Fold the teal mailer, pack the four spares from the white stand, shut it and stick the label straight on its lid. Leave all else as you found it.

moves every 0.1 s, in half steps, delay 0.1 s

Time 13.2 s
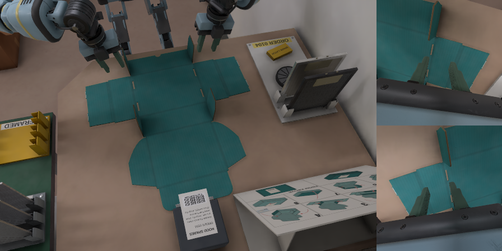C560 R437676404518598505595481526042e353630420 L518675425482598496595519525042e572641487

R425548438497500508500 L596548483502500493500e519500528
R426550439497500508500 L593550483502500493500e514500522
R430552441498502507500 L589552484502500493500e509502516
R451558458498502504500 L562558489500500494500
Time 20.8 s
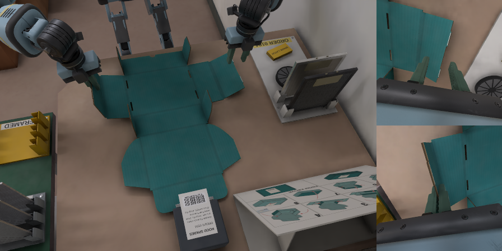C560 R425679387517598505595482527002e350630422 L542680418490599497596511527042e577631490

R497518500 L500502500
R499506498500500500500
hold
hold
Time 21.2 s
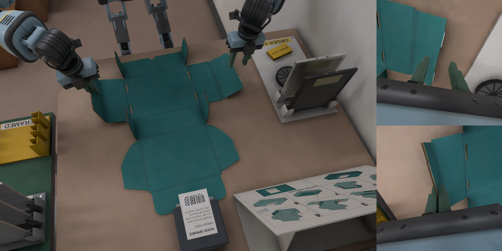C560 R424683386520598505594480526002e348632423 L543683418490599497596511527042e577632491

L488532495
L474562491
L468552491
L471516491
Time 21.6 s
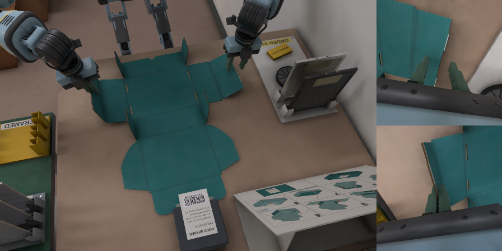C560 R424683386520598505594480526002e348632423 L541690417490599497596510527042e576635490

L475486493498500504500
L476470494498500507500
L475464493497500508500
L472468492498500510500
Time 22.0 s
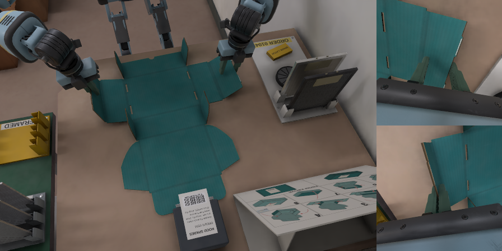C560 R424683386520598505594480526002e348632423 L535689415487599497595513527042e574636487

L469472492498500510500
L469476492497500508500
L479486494e498490494
L493494498500500503500
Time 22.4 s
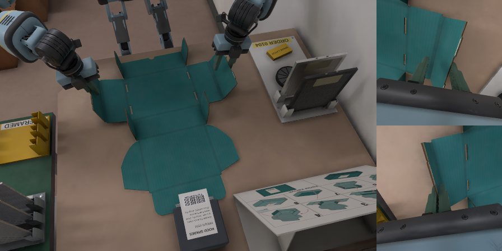C560 R424683386519598505594480526002e348632423 L529682414481598495594520526042e573635486

hold
L500502500
hold
hold
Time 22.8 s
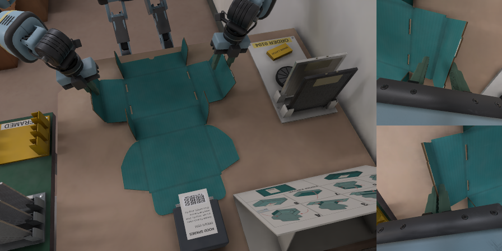C560 R424683386519598505594480526002e348632423 L528682414480598495594521526042e573633486

L500500500500500500460
L500500500500500500460
L500500500500500500468
hold
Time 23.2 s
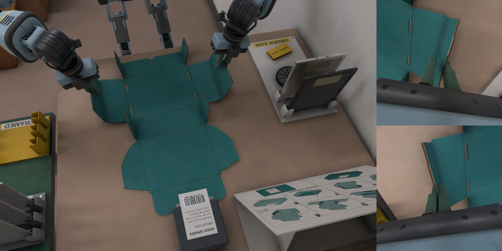C560 R424683386519598505594480526002e348632423 L528682414480598495594521526010e573633486

hold
hold
R497490500 L497492500500500497500
R493472495498500504500 L490474498502500493500
R500452497496500511500 L479454494504500489500
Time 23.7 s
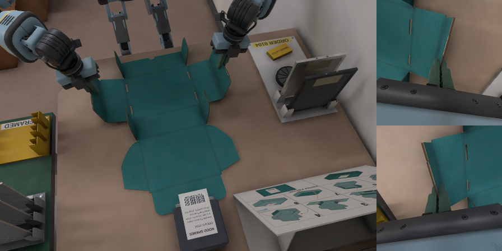C560 R424683386520598506594479526002e348632423 L528681414480598495594521526002e573633485

R520440504496500517500 L469438492504500483500
R542436511494500518500 L455434488504500483500
R557440517496500517500 L443438483504500483500
R567448519496500517500e576464471 L436450481504500483500
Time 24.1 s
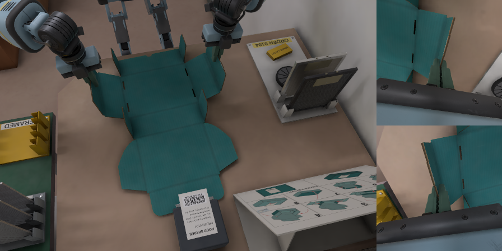C560 R428671387509600502596491527002e355626419 L522669412491600498596509527002e567626477

R571460521496500517500e581466475 L430460481504500483500
R568474520496500514500e578474480 L433472481503500485500
R561486519496500511500 L439486484501500489500
R540492510 L461492489
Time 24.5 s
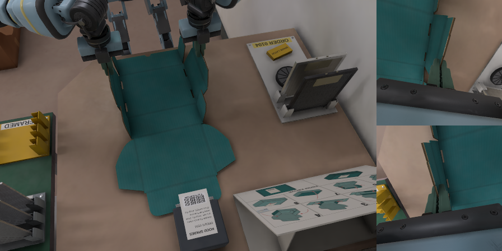C560 R441662391496600499596504526002e372619414 L508661408504600502596495527002e554619466

R510498502 L490498498498500501500
R482504494502500493500 L520504504498500507500
R462510490504500486500 L538512510496500514500e546510529
R451516487504500483500 L547516512496500517500
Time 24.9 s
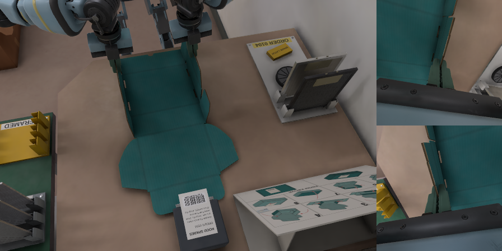C560 R445662391495600498596506527002e375619413 L505660407505600502596494527002e551619464

R449518486506500482500 L550518515496498517500
R460516490505500488500 L539516511498498513500
L518506506
R496502498 L504500502
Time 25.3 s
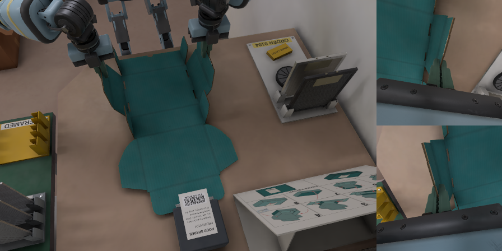C560 R435665389506600502596493527002e361623417 L515664410494600499596506527002e562623472

hold
hold
hold
R500500500500500500540 L500500500498500501540
R500500500499500498540 L500500500498500501540
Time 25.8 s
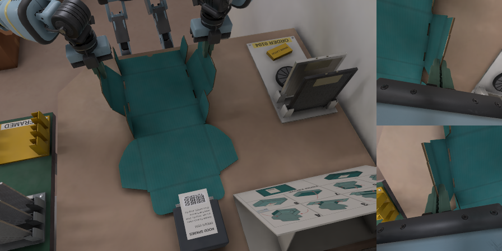C560 R434665388506600502596493527002e361623417 L515664410494600499596506527002e562623473

R500500500500500500540 L502500499500500500540
R500500500500500500540 L500500500500500500540
R500500500500500500538 L500500500500500500531
hold
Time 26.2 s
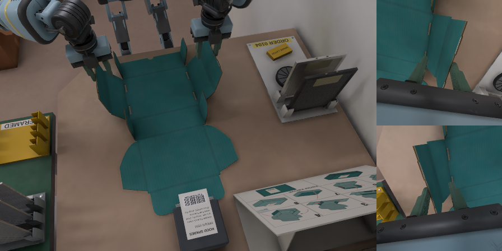C560 R434665388507600502596493527047e361623417 L515664410493600498596507527054e563623473

hold
hold
R490486495500500503500 L507486499500500497500
R475460487500500506500 L521462500500500494500
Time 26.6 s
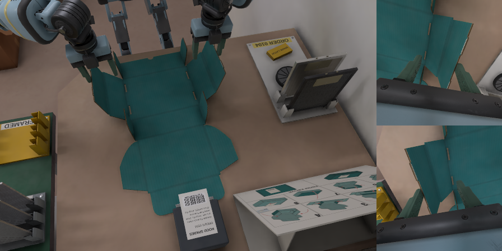C560 R434665388507600502596493527070e361623417 L515664410493600498596507527070e563623473

R475456493497492505500 L517458498502508493500
R489476512497478503500 L495478497502524496500
R500496527498466501500 L473496497500534497500
R503502531501464502500 L469502495499538498500
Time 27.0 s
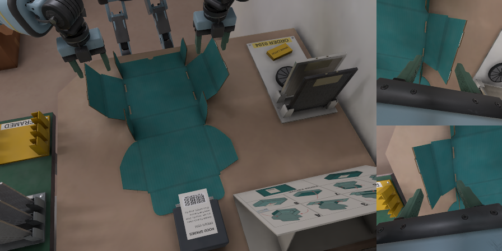C560 R430658388503600501594497534070e360620417 L517657410497600500598503519070e561619472

R508502533501464502500 L469502495499538498500
R508502533498464501500e497496500 L469502495502538499500e480492486
R506502532498464501500e496494501 L469502495502538499500
R503502531498464501500 L469500495499538498500
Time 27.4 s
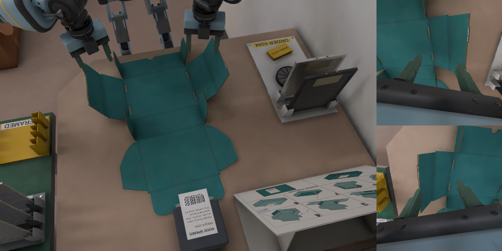C560 R432659395502600501581497559070e359620417 L510658409498600500600502491070e557619468

R506500532500464500500 L468502496499538498500
R508500533500464500500 L470504496500538500500
R508502533500464500500 L472506495502536499500
R505502533498464501500 L475508495499536498500
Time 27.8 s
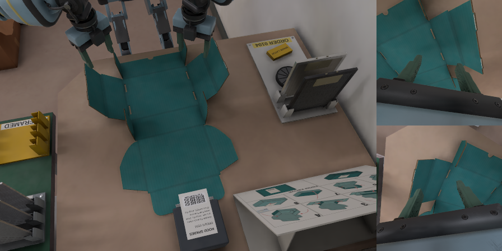C560 R433659402502600501562498578070e358620417 L504658408499600500593501463070e553619465

R503502531498464501500 L479510497499538498500
R506502532500464500500 L482514497500538500500
R506502532500464500500 L485516497500538500500
R506502532498464501500 L487518498500538500500
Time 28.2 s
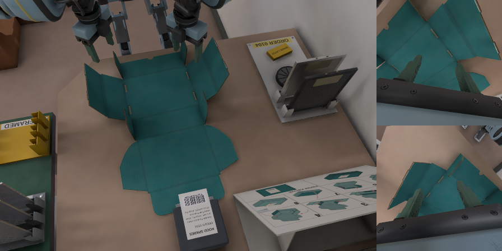C560 R434659409501600501539499592070e359621417 L499660407500600500579500438070e549620463

R506502532498464501500e504494499 L490520498500536500500e495502497
R506502532500464500500 L493522498500536500500
R504504529500464500500 L493522498500538500500
R505508527500464500500 L492526499500538500500
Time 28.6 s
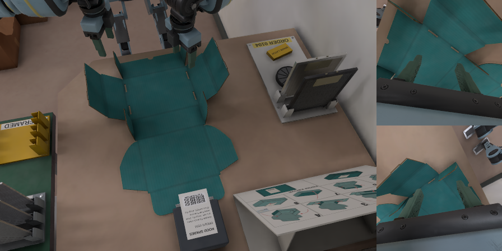C560 R435660416501600500512500599070e360620417 L497664406500600500559500419070e548621462

R506512522498464501500 L493524498500538500500
R506516519498464501500 L493522498500538500500
R506518516501464502500 L496518498500528500500
R506522513501464502500 L497510500500514500500
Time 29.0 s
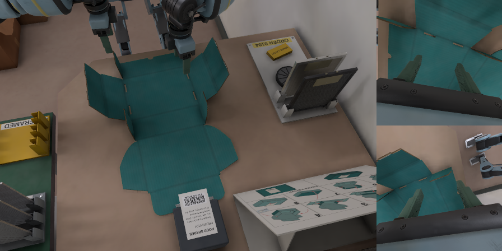C560 R436662421500600500485500599070e361622417 L495670406500600500533500406070e547624462

R505526509500464500500
R504528507500464500500
R504528507500464500500
R505528506500464500500
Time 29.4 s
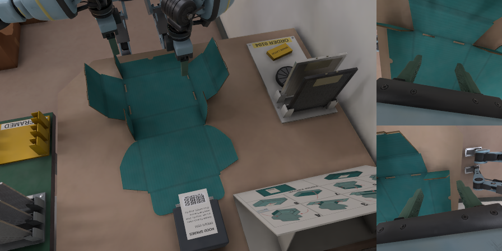C560 R437667423500600500459500591070e362625416 L495671406500600500527500404070e547624462

R504522505499472498500
R503512503500486500500
hold
hold
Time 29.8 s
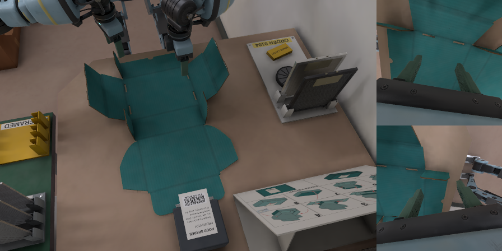C560 R438672424500600500441500581070e363628416 L495671406500600500527500404070e547624462

hold
L477530486500500500535
R500504500 L454560471
R498526501e496504501 L443574468
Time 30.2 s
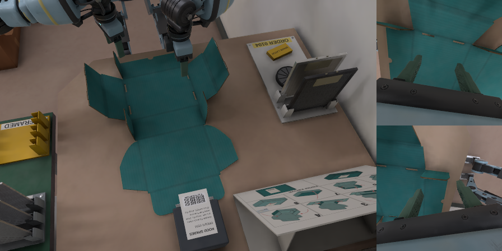C560 R438672424500600500441500581070e363628416 L493673405500600500527500404075e545626461

R497548503 L444572466
R498558504 L444572466e430526481
R500556503500502500500 L450568470
R503536492 L467560481
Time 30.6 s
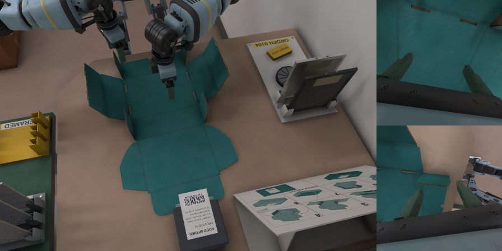C560 R438680425500600500441500581070e362631417 L481689397500600501527500404105e531633456

R506512482 L489548494
R509486474 L500526500498502501500
R509474468
R510472462 L501522502
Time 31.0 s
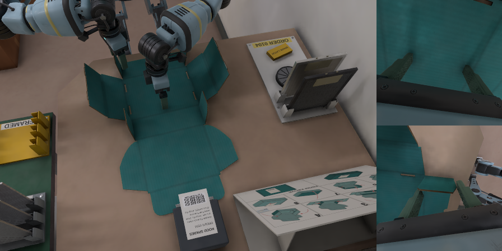C560 R439684422500600500442499582070e363633417 L477696395500600500527500404105e524636455

R510476460499500498500
R512478455
R513482451
R512490450497506500500
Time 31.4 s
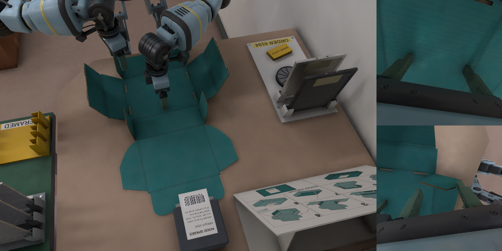C560 R441678415500600501442499582071e364630416 L477696395500600500527500404105e524636455

R509496450497512500500
R506500449499520498500
R505506448499526498500
R504510449497530500500
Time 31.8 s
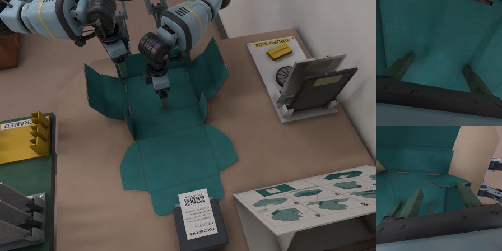C560 R443676406500600501449499586070e367629415 L477696395500600500527500404105e524636455

R502516451497530500500
R503520452497526500500
R505526456499520498500
R505530466499512498500e509504498
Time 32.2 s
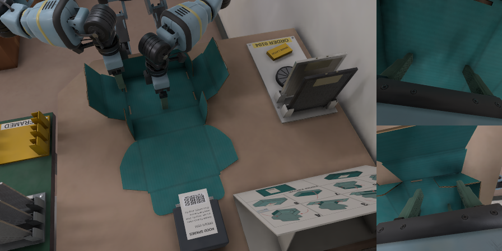C560 R443677396500600501468499595070e370630415 L477696395500600500527500404105e525636455

R503530479
R502524490
hold
R500520497
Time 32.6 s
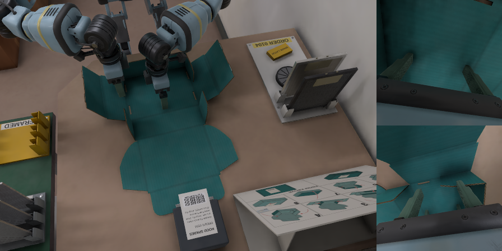C560 R444680391501600501473499596070e371630414 L477696395500600500527500404105e525637455

hold
L501514502502502499460
L500480500502502499460
L501438502500500500460
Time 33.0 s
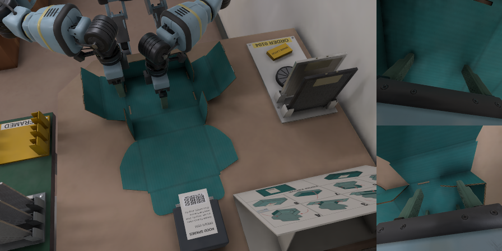C560 R444680391500600502473499596070e372630414 L477696395500600500527500404093e524636455

L499406511500500500460e524446500
L499406530500500500460
L494422551502500499473
L490440567
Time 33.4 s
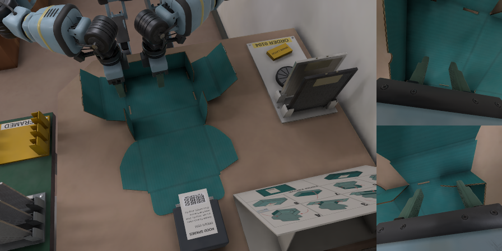C560 R444680391500600502473498596070e372630414 L476678400500600500527500404036e529628455

L481468582503500500500
L477494586504500502500
L480528568
L487554540504500502500e511528506
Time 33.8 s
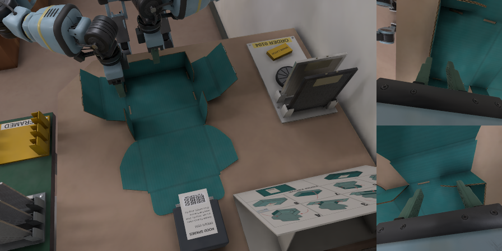C560 R444680391500600502473499596070e372630414 L472673417500600501527501404030e536626457

L494572518
L500570506
L500546500
hold
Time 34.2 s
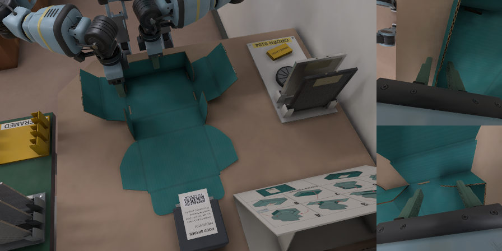C560 R444680391500600502473498596070e372630414 L471686421499600503527503404030e538633458

hold
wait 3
L502502496
hold
hold
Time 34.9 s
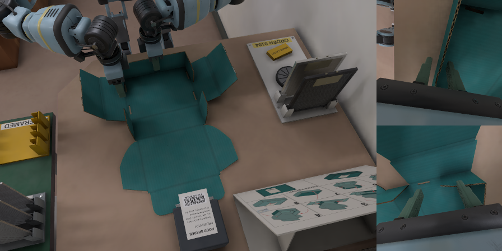C560 R444680391500600502473498596070e372630414 L471687420499600502527503404030e538634458

hold
L499502498500500500470
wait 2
L502500499
hold
